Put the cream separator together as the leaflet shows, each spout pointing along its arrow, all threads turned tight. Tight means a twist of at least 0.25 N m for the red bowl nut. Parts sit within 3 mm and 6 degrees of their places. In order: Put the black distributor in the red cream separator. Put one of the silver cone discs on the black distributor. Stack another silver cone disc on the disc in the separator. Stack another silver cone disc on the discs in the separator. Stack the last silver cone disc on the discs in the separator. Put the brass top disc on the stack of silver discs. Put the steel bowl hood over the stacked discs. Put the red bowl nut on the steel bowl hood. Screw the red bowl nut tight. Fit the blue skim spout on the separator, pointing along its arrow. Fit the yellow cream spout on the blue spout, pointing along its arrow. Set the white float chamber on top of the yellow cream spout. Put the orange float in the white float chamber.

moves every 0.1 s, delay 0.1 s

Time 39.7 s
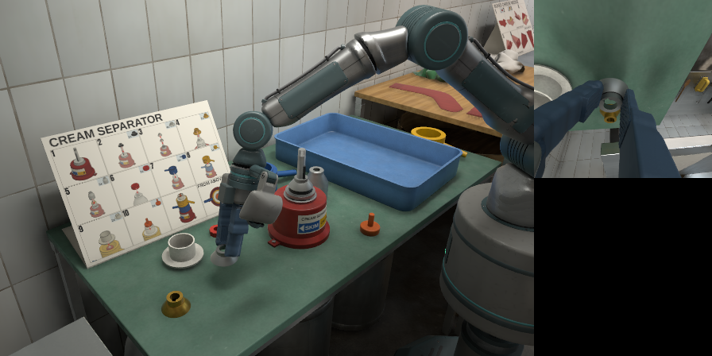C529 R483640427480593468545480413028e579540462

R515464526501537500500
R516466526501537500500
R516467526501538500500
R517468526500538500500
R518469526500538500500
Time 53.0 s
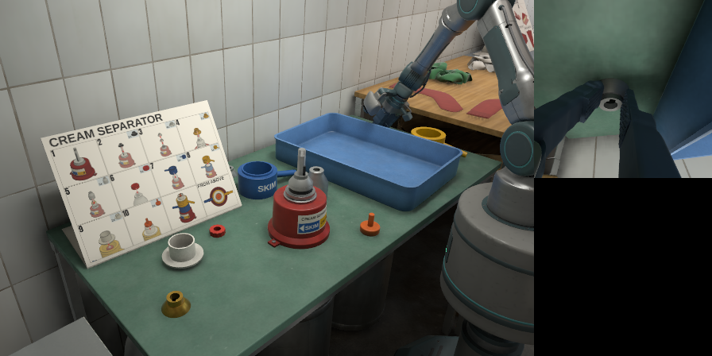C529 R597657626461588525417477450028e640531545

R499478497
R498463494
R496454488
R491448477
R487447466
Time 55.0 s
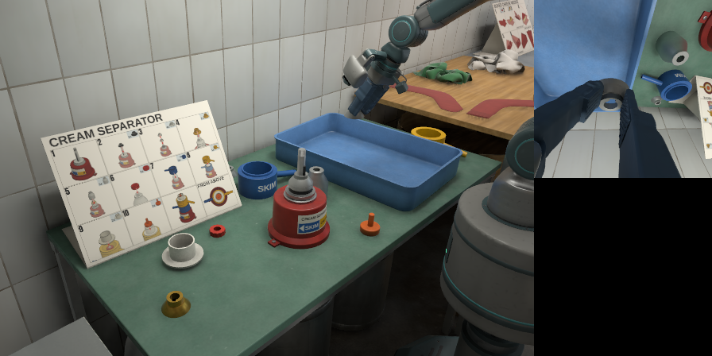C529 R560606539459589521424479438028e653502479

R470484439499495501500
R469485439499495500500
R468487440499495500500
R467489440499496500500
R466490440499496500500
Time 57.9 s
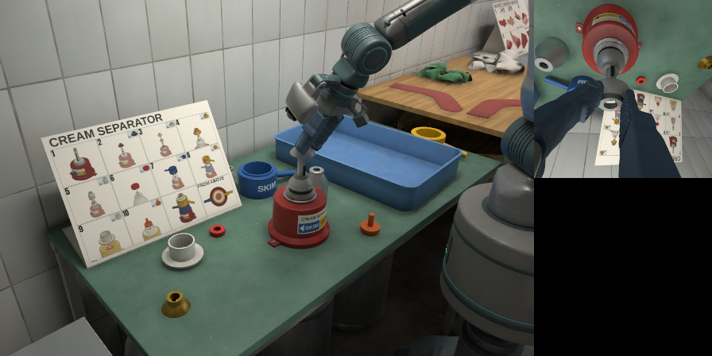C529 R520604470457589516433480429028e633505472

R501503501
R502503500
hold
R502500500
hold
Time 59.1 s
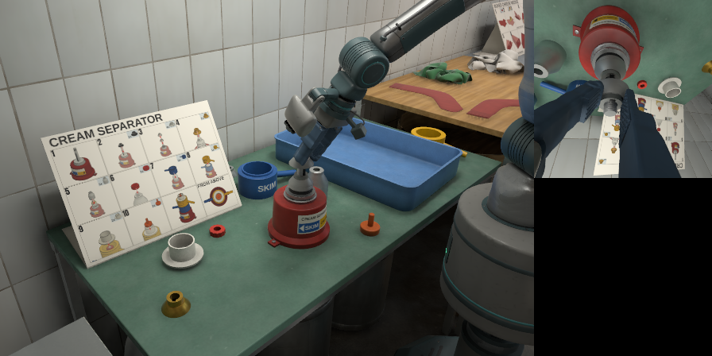C529 R519611470457589516433480429028e629506471

R502517500
R501512500
R502507501
R502505501
hold
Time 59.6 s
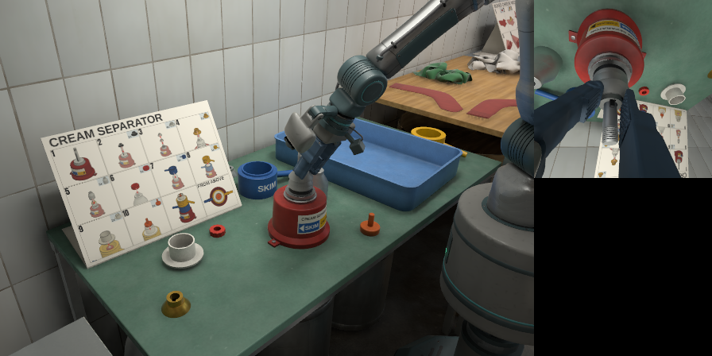C529 R519619470457589516433480429028e625507471

hold
R501498500
hold
hold
R501499500500500500518
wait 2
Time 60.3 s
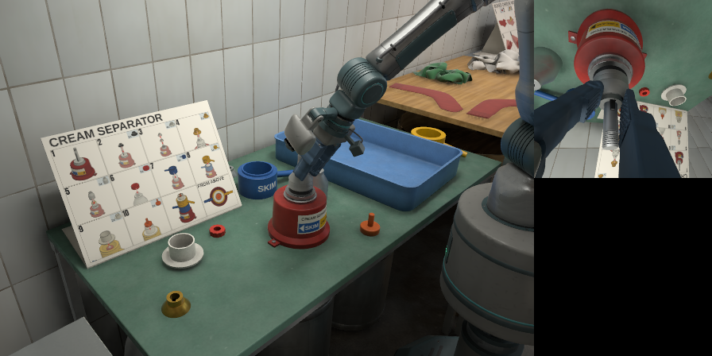C529 R519620470457589516433480429028e624507471

hold
hold
hold
R501496499
R502493498
R504484496
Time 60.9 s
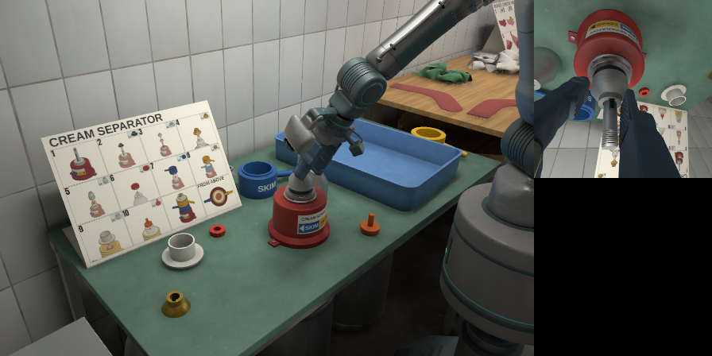C529 R519619470457589516433480429046e624507471

R506474496
R507460495
R504453498
R491454510500496501500
R477465524500493500500
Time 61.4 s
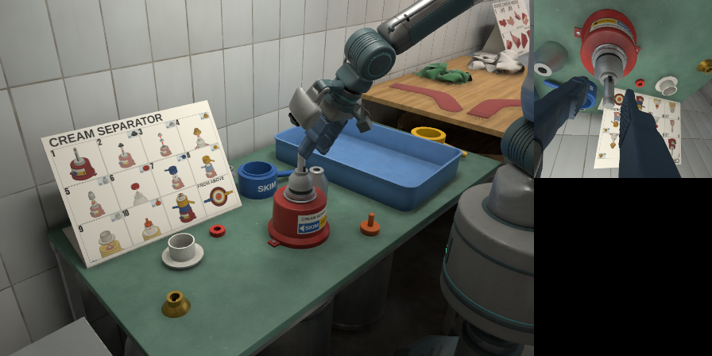C529 R521603468457589515433480428046e633505471

R466483537500490500500
R461500543499489500500
R463512547499488501500
R466517549500487501500
R471521549500486501500
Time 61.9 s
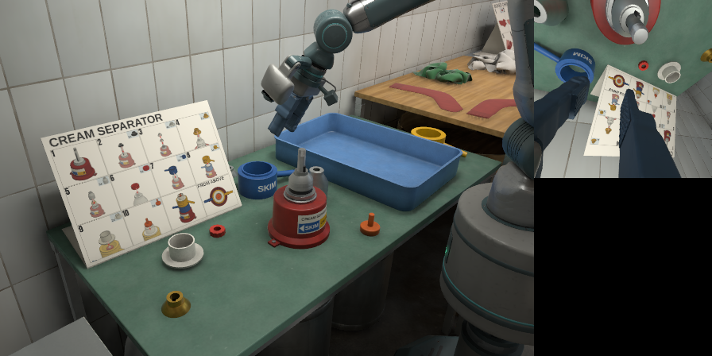C529 R503600488455589506447479418046e623507477

R475525550500486501500
R478528550500486501500
R479529549500487501500
R478531547500487501500
R477532546500488501500
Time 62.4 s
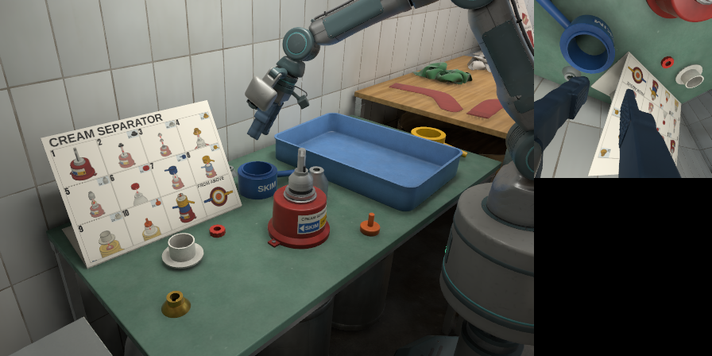C529 R490614512455589494469477408046e606517490

R476534546500491501500
R476534545500494501500
R477535541
R479534537501499501500
R483534529
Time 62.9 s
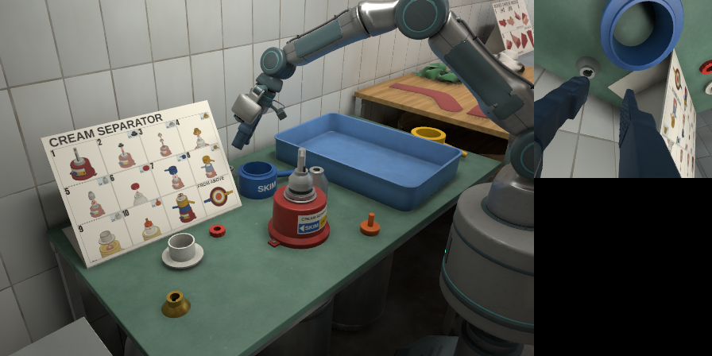C529 R478632534455589487480476405046e589535506

R487532522
R493528512
R497522506
R500512502
hold
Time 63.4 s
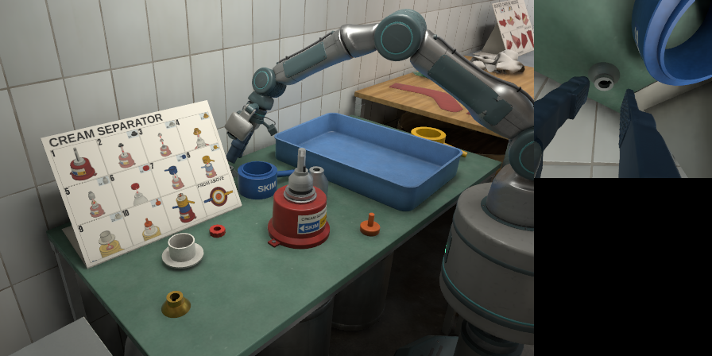C529 R473646543455588488481477405046e581548513

hold
R501498499
hold
hold
R501502501
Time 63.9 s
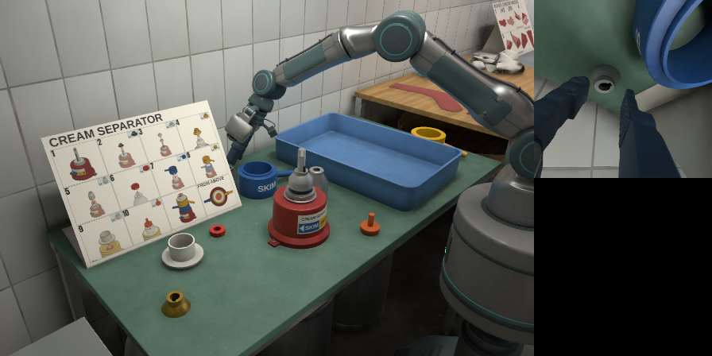C529 R473647543455588488480477405046e580549513

R500507503500499500500
R499513504
R498515503
R498514502
R498511501500500500500
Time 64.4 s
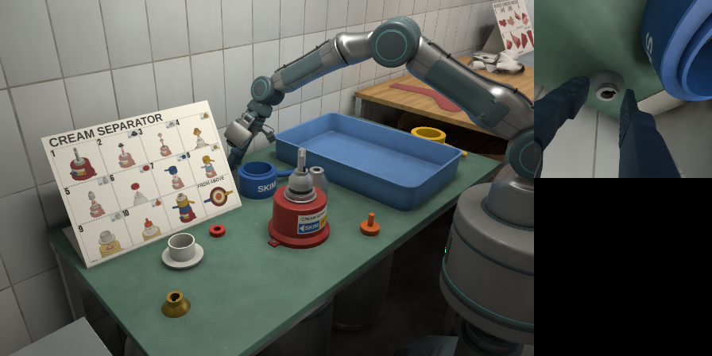C529 R472653544455588488481477404046e578552514

R499508501
R499506500
R500503501
R501502502
hold
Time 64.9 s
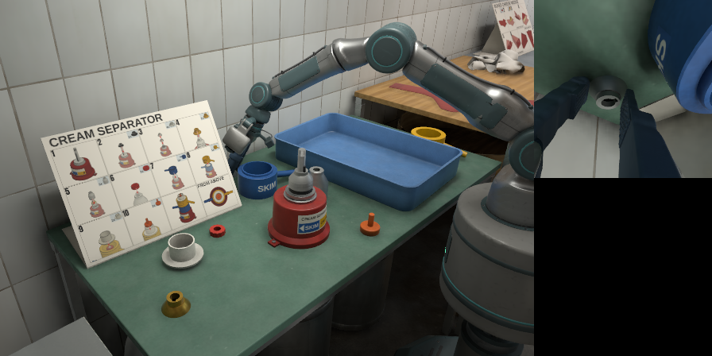C529 R471657544455589488481477404046e577556515

R502499501
hold
R501499500500500500476
hold
hold
hold
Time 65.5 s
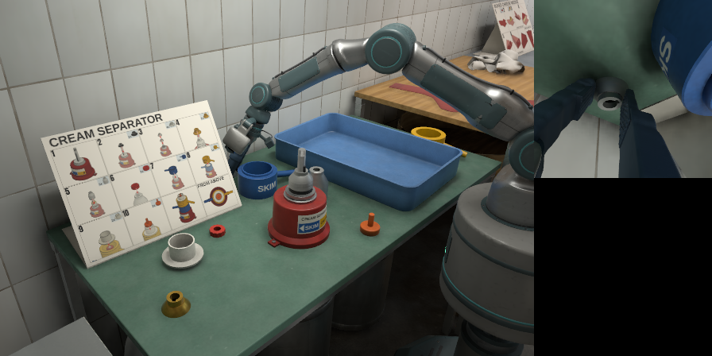C529 R471657545455589488481477404033e577556515

hold
R501501499
hold
R502501499499500500490
hold
hold
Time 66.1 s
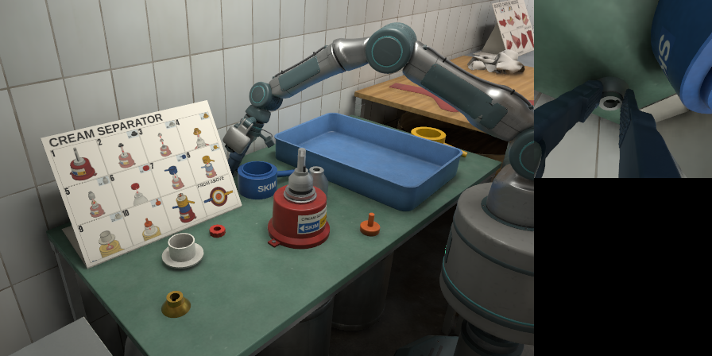C529 R471657545455589488481478404028e577556515

hold
hold
R502491499
R505480500
R513466502
R524459504
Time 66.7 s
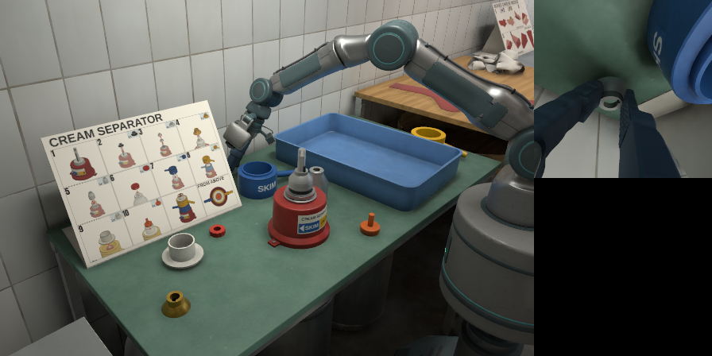C529 R472652545455589487481477405028e578554515

R538456505500499500500
R547456503500497500500
R551457495500496499500
R548457483500494498500
R540458469501493498500
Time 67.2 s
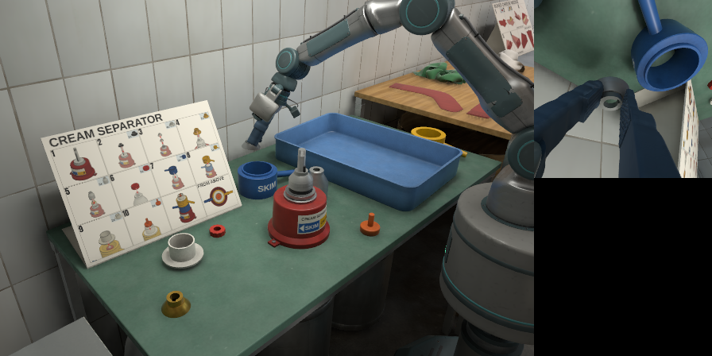C529 R492631545455588486485477404028e593534512

R532459458501493498500
R524461449501493498500
R518464445500493498500
R514467442500493499500
R513469440500492499500
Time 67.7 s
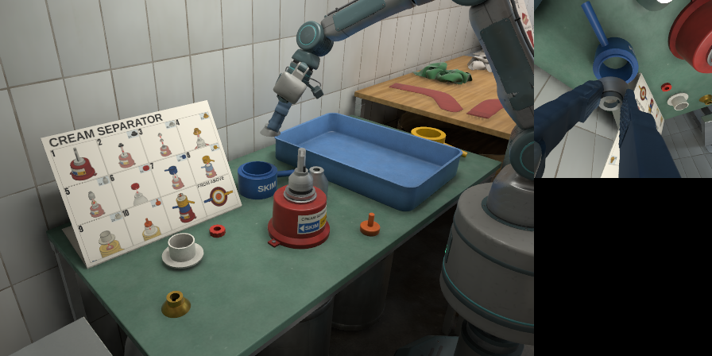C529 R505612523459590483495479402028e610517499

R513470438500492499500
R515472439500493499500
R518476439500494499500
R522480440500495499500
R524485443
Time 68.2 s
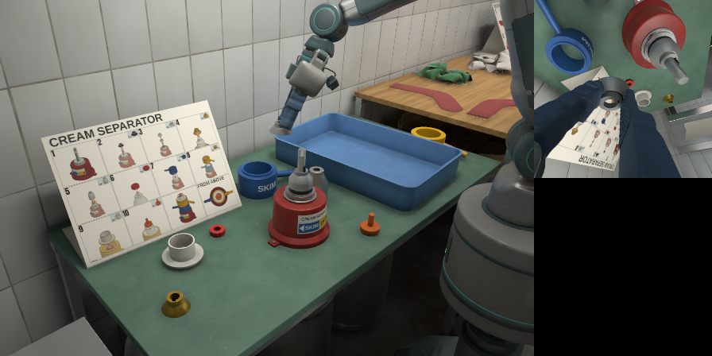C529 R512599493462590480506481402028e622508485

R525491449499498500500
R523500459
R518509470
R511515484
R505517494
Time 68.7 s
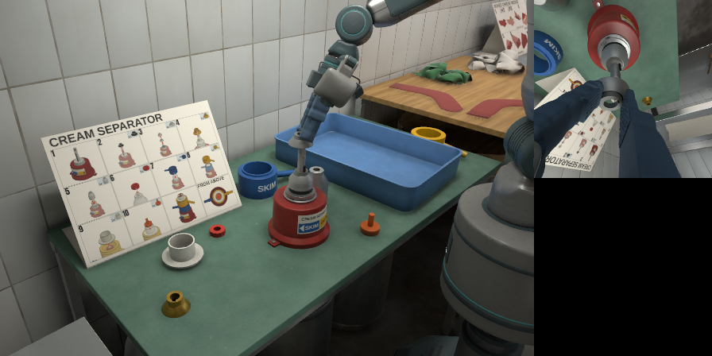C529 R522599471463590479508480402028e634504478

R502511500
hold
hold
hold
R501498500
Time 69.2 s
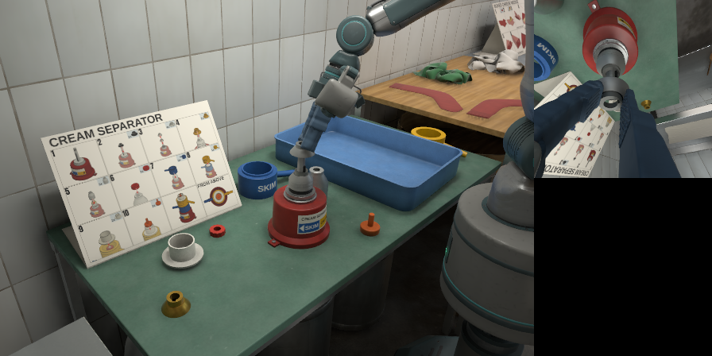C529 R523603471463590478508480402028e633505477

hold
R501499500
R501500500501500499500
R500502499501501498500
R500502499
R501503499
R502503500
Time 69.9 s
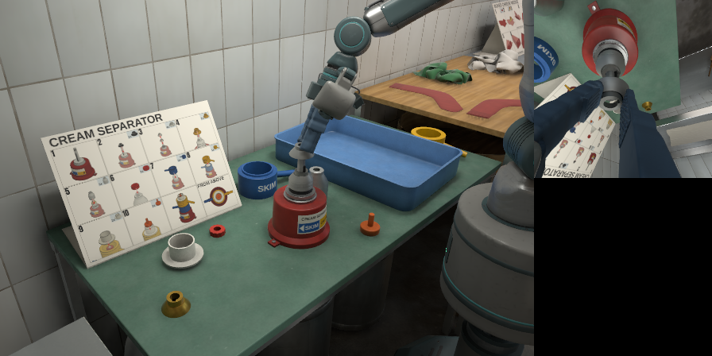C529 R522604470465591479507481402028e632505477

R502503500
hold
hold
hold
R501502500
